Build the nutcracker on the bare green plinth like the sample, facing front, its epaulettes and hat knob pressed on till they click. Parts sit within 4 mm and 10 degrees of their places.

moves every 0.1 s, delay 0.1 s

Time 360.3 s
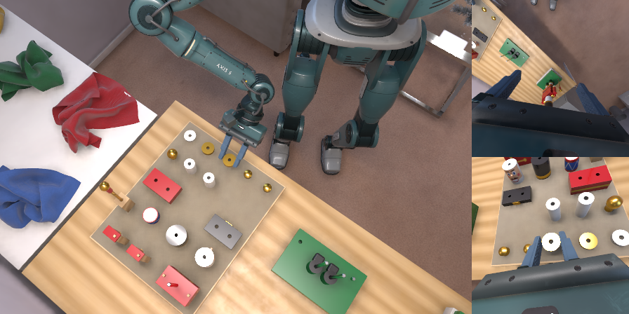C570 R497739333464572440415502553035e458657388 L624616282500600500599500490110e663577343

R538484470e521512464
R539485468
R539486468
R539485469
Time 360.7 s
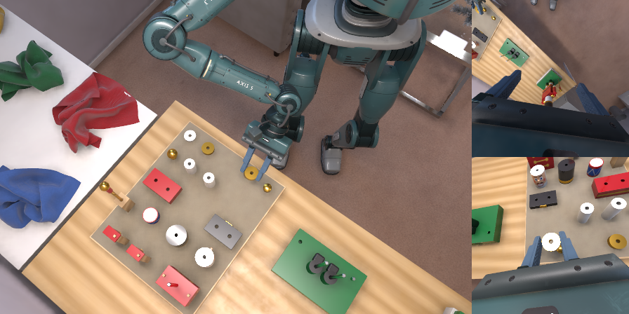C570 R513732321464572440415502553035e466662374 L624616282500600500599500490110e663577343

R538485469
R538484468
R537483468
R537481468499500500500
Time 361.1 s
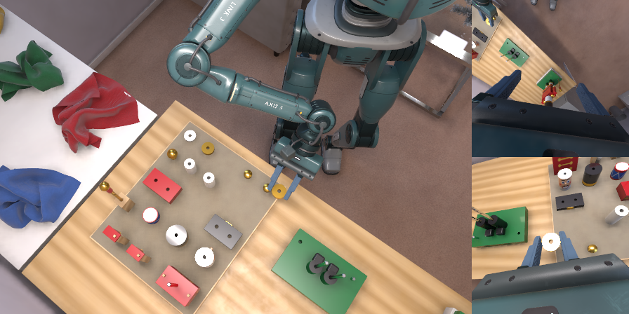C570 R530726307464572441415502553035e479666360 L624616282501600500599500490110e663577343

R536480468
R535479467
R534478467
R533477467
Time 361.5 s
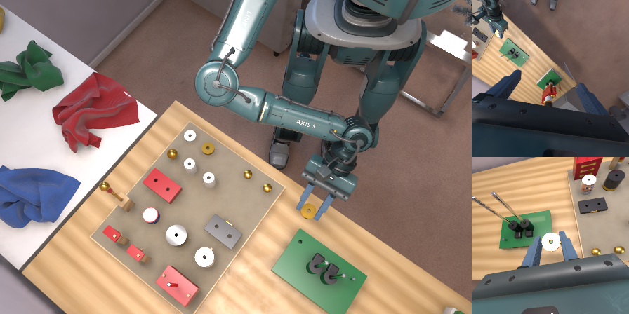C570 R545717293464572440415502553035e493665349 L624616282501600500599499490110e663577343

R531476466
R528475465
R522476466
R515479469
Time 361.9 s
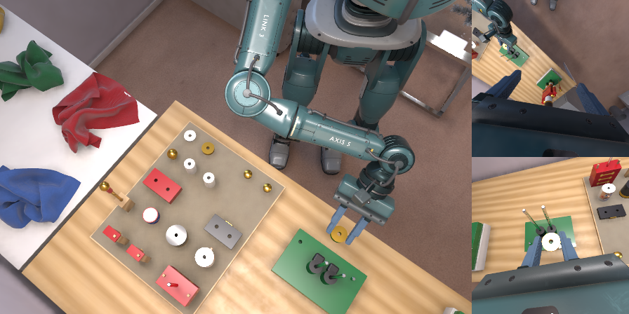C570 R559707279464572440415502553035e508661340 L624616282501600500599500490110e663577343

R507485475
R501491482
R498496491
R499499497
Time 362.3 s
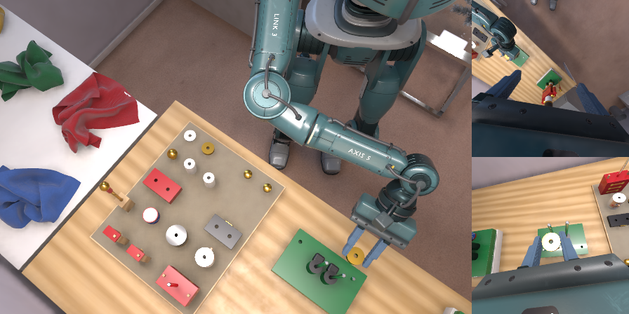C570 R563700268465572440415502553035e515656337 L624616282500600500599500490110e663577343

hold
R500500500
R499500499
R494500491
R489501483
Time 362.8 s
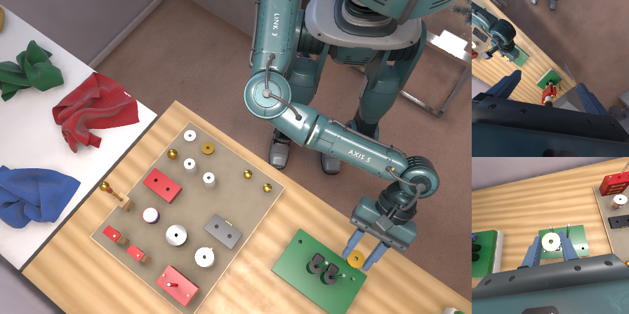C570 R562700267465572440415502553035e515656336 L624616282500600500599500490110e663577343

R488502481
R490503485
R494505491
R498506497
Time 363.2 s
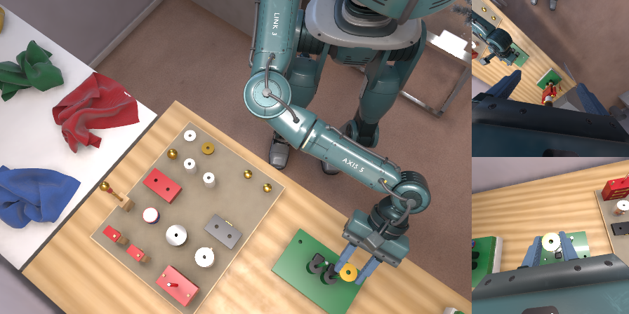C570 R558701260465572440415502553035e515655336 L624616282500600500599500490110e663577343

R500507500
R500506500
R500504500
hold
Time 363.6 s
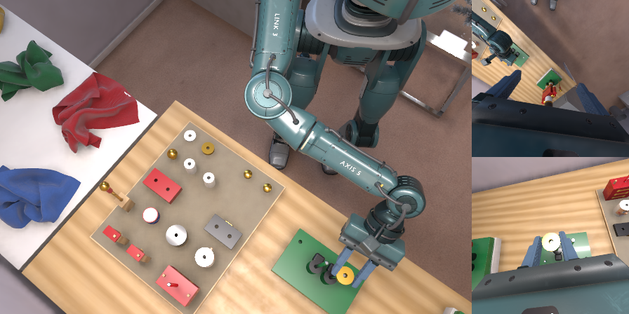C570 R557704259465572440415502553035e516656336 L624616282500600500599500490110e663577343

hold
hold
R500513500e503502500
R500526500
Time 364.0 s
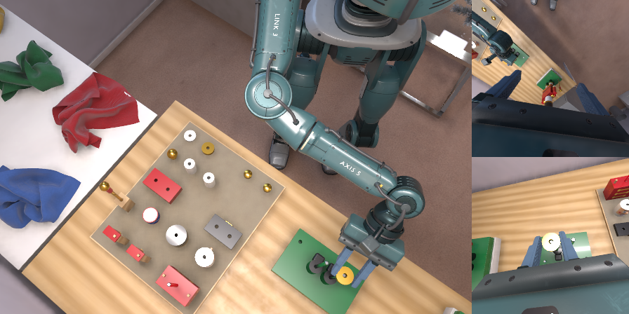C570 R557705259465572440415502553035e516656337 L624616282500600500599500490110e663577343

R500537501
R500542501
R500543500
R500540500
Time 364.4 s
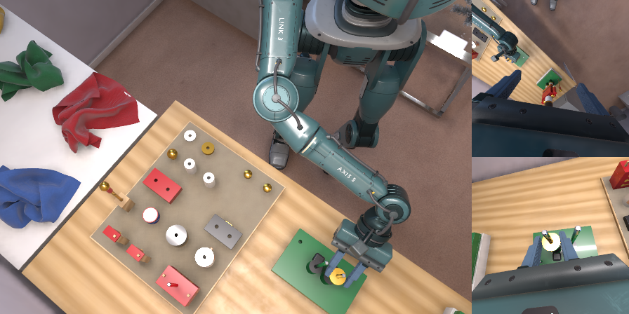C570 R557721259465572440415502553035e519661338 L624616282500600500599500490110e663577343

R501530500
R501519501
R500509501
R500503500501500500510
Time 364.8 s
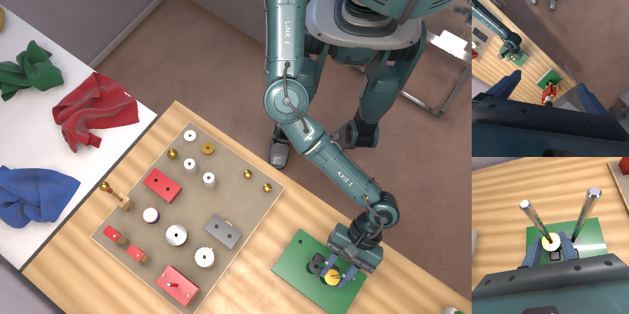C570 R557733259465572440415502553035e525667341 L624616282500600500599500490110e663577343

R500501500501500500507
hold
hold
hold
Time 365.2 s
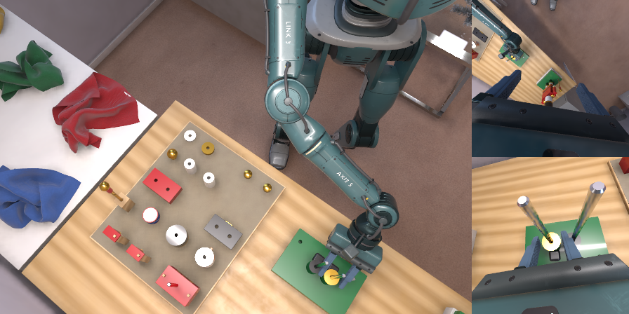C570 R557733259465572441415502553042e525667341 L624616282500600500599500490110e663577343

hold
R504492507
R508485513
R506482517
R501485519
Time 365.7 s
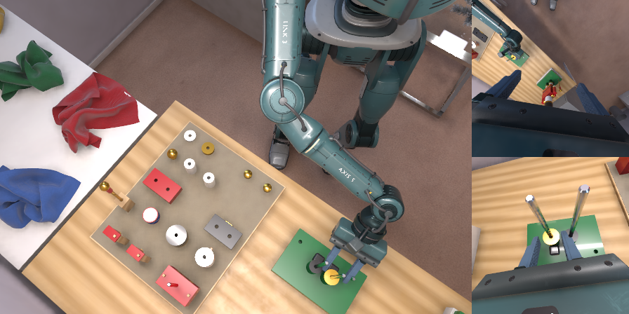C570 R559729263465572441415502553042e523667341 L624616282500600500599500490110e663577343

R491491523500499500500
R481497528500498500503
R470503533e456501512
R463506536500498500509
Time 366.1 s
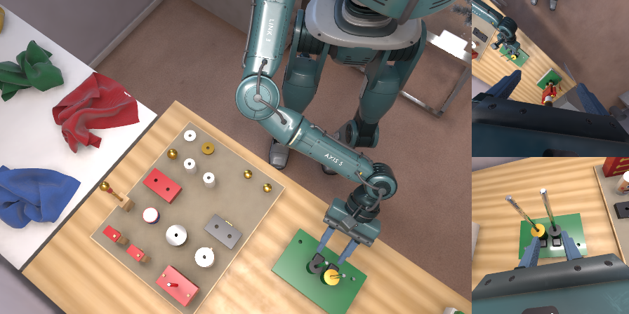C570 R554725274466572440414502551045e511667343 L624616282500600500599500490110e663577343

R460508537500497500500
R459509537501497500500
R459508536501497501500
R460508537500497501500
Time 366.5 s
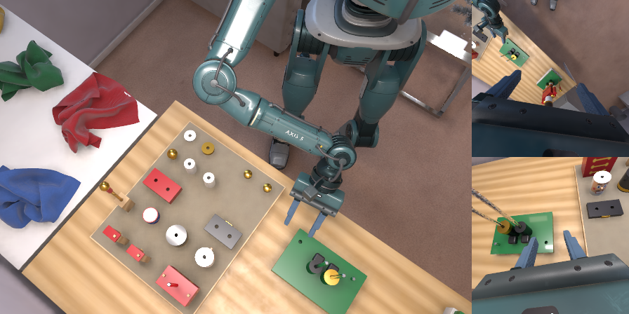C570 R537728289469572438412502547051e490667352 L624616282500600500599500490110e663577343

R461508537500497500500
R461507537500496500500
R461506538500496500500
R462505539500497500500
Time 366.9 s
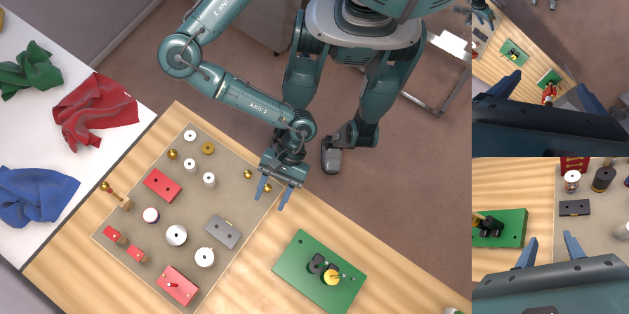C570 R520731305472571436409502542051e472664366 L624616282500600500599500490110e663577343

R463505539500497500500
R463504539500496500500
R464504541501496500500
R465504542501497500500
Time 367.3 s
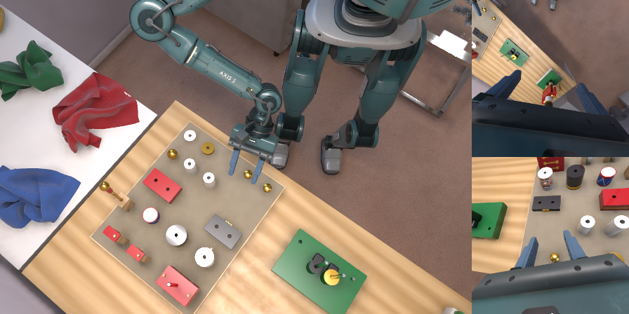C570 R504733323475571434407502537051e459657384 L624616282500600500599500490110e663577343

R465504541500498500500
R466504541500498500500
R470507538500498500500
R475510532500498500500
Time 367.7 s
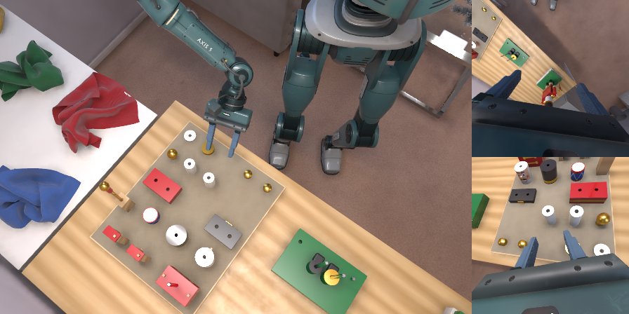C570 R489735340478572434406502534051e452646402 L624616282500600500599500490110e663577343

R483512519
R490513508
R496509502
hold
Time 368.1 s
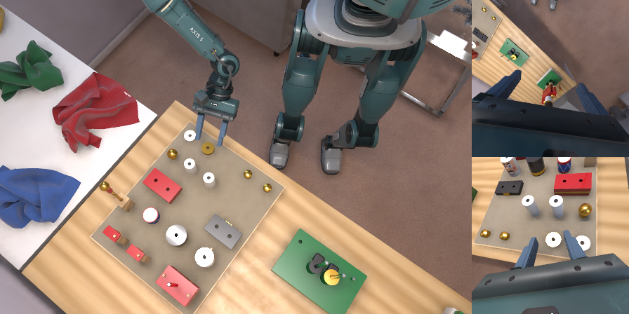C570 R482740348479571433406502533051e451642408 L624616282500600500599500490110e663577343

hold
hold
R499505495
R497511491
R497514492
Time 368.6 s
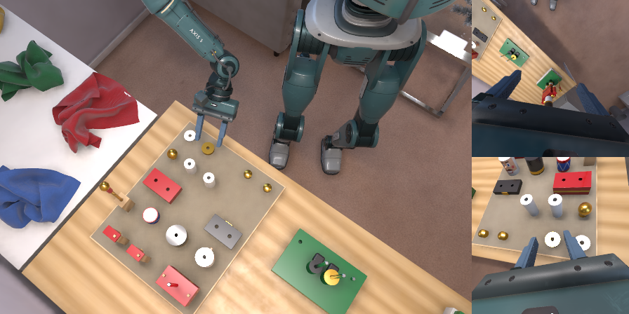C570 R482741347479571433406502533051e451643407 L624616282500600500599500490110e663577343

R498513496
R500511499
R500508500e502505492
R500505501
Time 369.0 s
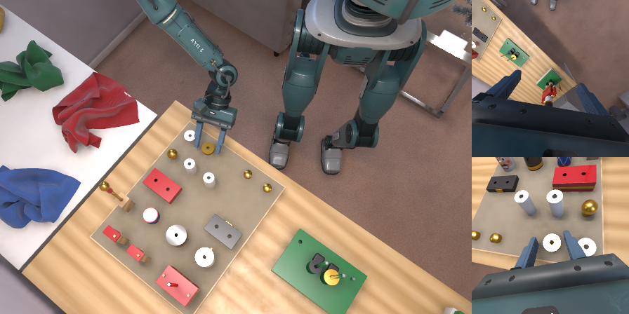C570 R481746345479571433406502533051e452647404 L624616282500600500599500490110e663577343

hold
hold
R500500500500500500474
hold
